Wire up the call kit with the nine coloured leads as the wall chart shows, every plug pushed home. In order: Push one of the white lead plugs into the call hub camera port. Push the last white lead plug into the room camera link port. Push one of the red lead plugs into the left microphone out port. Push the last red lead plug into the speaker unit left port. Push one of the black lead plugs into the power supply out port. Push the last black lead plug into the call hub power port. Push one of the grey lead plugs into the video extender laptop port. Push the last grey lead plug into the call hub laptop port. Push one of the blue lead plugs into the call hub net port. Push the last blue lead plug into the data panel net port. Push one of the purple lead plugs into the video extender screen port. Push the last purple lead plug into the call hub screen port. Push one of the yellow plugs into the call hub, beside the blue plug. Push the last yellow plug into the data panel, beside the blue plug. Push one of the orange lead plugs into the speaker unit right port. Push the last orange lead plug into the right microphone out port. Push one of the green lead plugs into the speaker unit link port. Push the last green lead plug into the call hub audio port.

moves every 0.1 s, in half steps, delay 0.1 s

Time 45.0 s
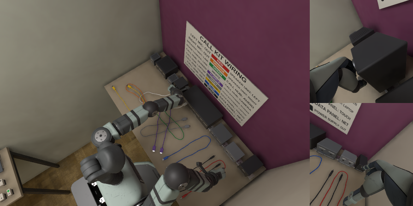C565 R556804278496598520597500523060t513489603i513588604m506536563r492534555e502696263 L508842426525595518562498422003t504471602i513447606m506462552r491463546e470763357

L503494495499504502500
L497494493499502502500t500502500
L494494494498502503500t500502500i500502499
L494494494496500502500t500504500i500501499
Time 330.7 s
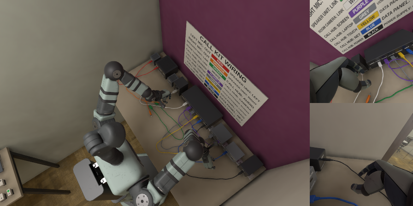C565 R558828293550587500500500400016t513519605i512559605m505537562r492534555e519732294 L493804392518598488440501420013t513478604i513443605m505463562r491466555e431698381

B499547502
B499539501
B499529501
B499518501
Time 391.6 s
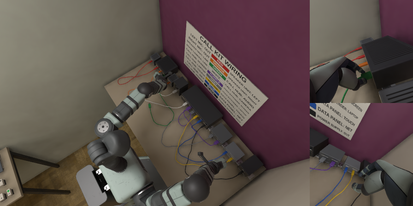C565 R559804291496598521597499524012t512522604i512557605m506537562r492534555e518693253 L483842460535586536572500431002t505468603i513446606m506462552r492464547e463752381

hold
hold
L514496500500502500500t507482493i504524491
L511496498499502502500t501497499i500504499
L507494497497504501500t500501500i499500500
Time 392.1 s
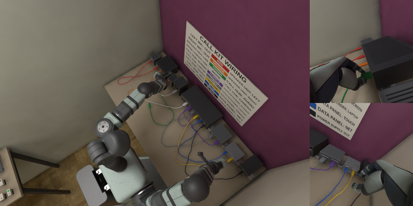C565 R559803291496598521597499524012t512522604i512557605m506537562r492534555e518693253 L483842460534587536573500431002t505468603i513445606m506462552r492464547e463752381

L505494496497504501500i499500500
L502494497496502502500t501502500i501501499
L499494494
L497492493499500502500t500505500i501499499
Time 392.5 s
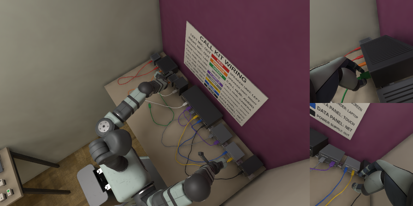C565 R560804291496598521597499524012t512522604i512557605m506537562r492534555e518693253 L484842459533588533572499430005t505469602i512440606m506462552r492464547e463751381

L494486491498500503500t501505501i500501499m500501502r500501502
L486476486t504509501i500498499m500501504r500501504
L476466475500498500500t505509502i500497500m500500505r500502505
L462458453502492497500t505507501i500498500m499500505r500501505
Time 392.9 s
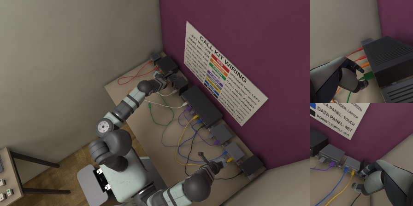C565 R560804291496598521597499524012t512522604i512557605m506537562r492534555e518693253 L482838457532589532572500430012t507476603i513440605m506463555r492465549e463747381

L454456429505482496500t504504501m499500505r500501505e501428484
L454462403505468496500i500501500m500501504e514440471
L462472384506458494500m500501503
L467484375505452496500m500500502
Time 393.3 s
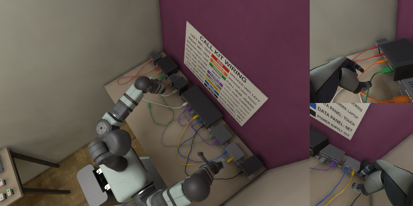C565 R559803291496598521597499524012t512522604i512557605m506537562r492534555e518693253 L472830440528587540583499444018t512481604i513438605m505463561r492466555e463732378

L469496374503448499500
L469510376500446500500
L468524378499448502500
L471536385499452502500
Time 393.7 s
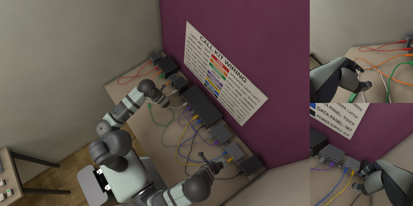C565 R560804291496598521597499524012t512522604i512557605m506537562r492534555e518693253 L465830414512586550598498478018t512482604i513439605m505463562r492466555e468728372

L473542396500456500500
L480538422500466500500
L487526448497478501500
L492512476497488501500
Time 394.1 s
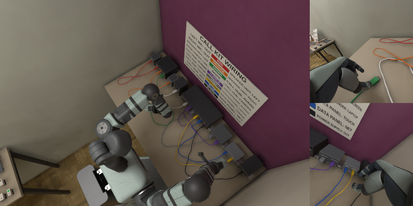C565 R560804291496598521597499524012t512522604i512557605m506537562r492534555e518693253 L460838395498586551600499506018t512482604i513439605m505463562r492466555e472735369

L496504492500496500500
hold
hold
hold
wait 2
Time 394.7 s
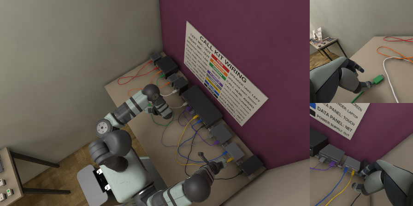C565 R560804291496598521597499524012t512522604i512557605m506537562r492534555e518693253 L459839393496586551600499510018t512482604i513439605m505463562r492466555e473737369

L497500501
hold
L497500501
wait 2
L497512512500496500500
L496528524500492500500
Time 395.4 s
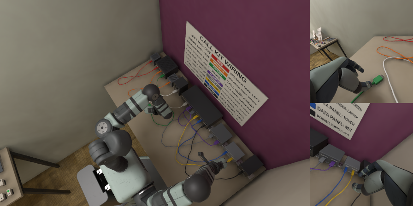C565 R560804291496598521597499524012t512522604i512557605m506537562r492534555e518693253 L459839393496586551600499510018t512482604i513439605m505463562r492466555e473737369

L495542530499490502500
L495548530497492501500
L495542518498494499500
L497530505
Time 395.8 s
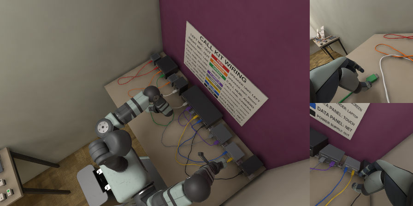C565 R560804291496598521597499524012t512522604i512557605m506537562r492534555e518693253 L459848399492587549599500516018t512482604i513439605m505463562r492466555e473746371

L498518499
L499508497
hold
L498502499
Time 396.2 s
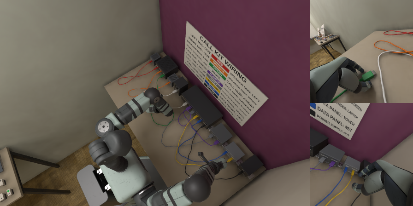C565 R560804291496598521597499524012t512522604i512557605m506537562r492534555e518693253 L458852400492587549599500517018t513482604i513439605m505463562r492466555e473750371

Lt500501500
Li500501500
Lt500499500i500502500
L498498499t500495500i500505500
hold
Li500505500
Lt499496500i500505500
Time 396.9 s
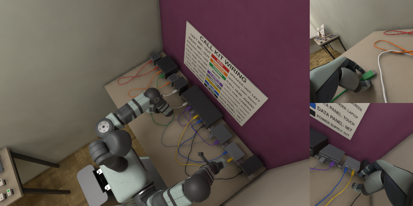C565 R560804291496598521597499524012t512522604i512557605m506537562r492534555e518693253 L459852400492587549599500517013t513478604i513442605m505463562r492466555e473750371

Lt499496500i500505500
L498498499i500506500
Lt500496500
Lt501491497i502510496
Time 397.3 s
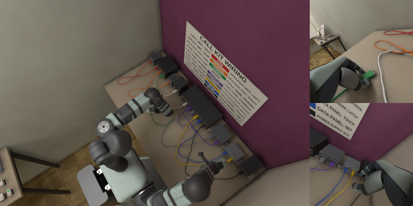C565 R560804291496598521597499524012t512522604i512557605m506537562r492534555e518693253 L458852400492587549599500517008t513475605i513447606m505463562r492466555e473750371

Lt502480493i504519492m500500497r500500498
Lt503472487i505526486
Lt503473488i504525488r500500497
Li503526487m500500497
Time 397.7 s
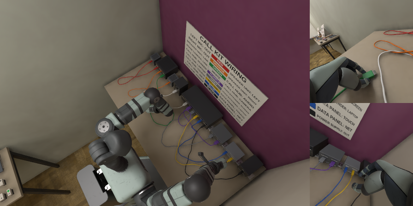C565 R560804291496598521597499524012t512522604i512557605m506537562r492534555e518693253 L459852400492587549599500517005t512473604i516449605m505463560r492466554e473750371

Lt505474488r500500498
Lm500500497r500500498
L498496499
L498488499m500500498r500500498
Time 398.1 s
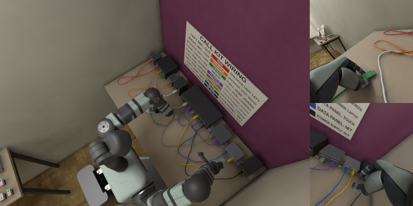C565 R560804291496598521597499524012t512522604i512557605m506537562r492534555e518693253 L459852400492587549599500517005t512473604i513449605m505463557r492466551e473750371

L501476498500504500500
L507458497500508500500m500500498r500499498
L521446494500518500500
L540448490502534501500
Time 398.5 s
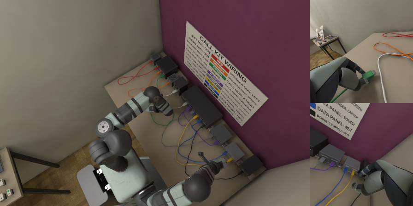C565 R560804291496598521597499524012t512522604i512557605m506537562r492534555e518693253 L459847400493587549599500514005t513473604i513449605m505463555r492466549e473745371

L557458487502550501500m500499498r500499499
L569474486500558500500
L574486486500562500500
L575494488502564501500
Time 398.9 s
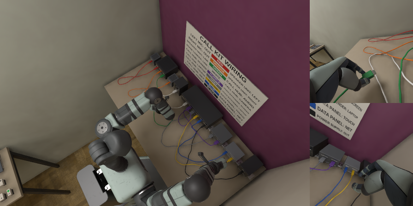C565 R560804291496598521597499524012t512522604i512557605m506537562r492534555e518693253 L472838397510587549598500480005t513473604i513449605m505462553r492465548e477737363

L575498488500564500500
L573500488500562500500
L569502493500556500500
L564508501500544500500
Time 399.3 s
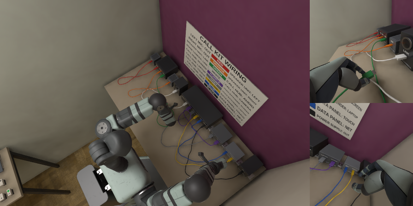C565 R560804291496598521597499524012t512522604i512557605m506537562r492534555e518693253 L489838394531587539578501437005t513473604i513449605m505462552r492465548e481735354

L553514511501528498500
L541518515499514497500
L528516516
L517508514500500500500
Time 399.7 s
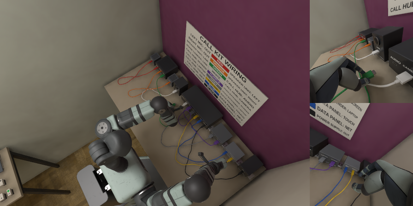C565 R560804291496598521597499524012t512522604i512557605m506537562r492534555e518693253 L502841395539587531561500421005t513473604i513449605m505462552r492465548e483738352

L507502507
hold
hold
L498500499
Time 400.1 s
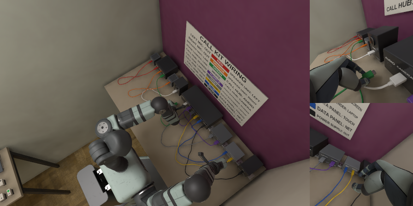C565 R560804291496598521597499524012t512522604i512557605m506537562r492534555e518693253 L505842397539587531561500421005t513473604i513449605m505462552r492465548e483740352

hold
L502500504
L509498508
L517500514501500498500
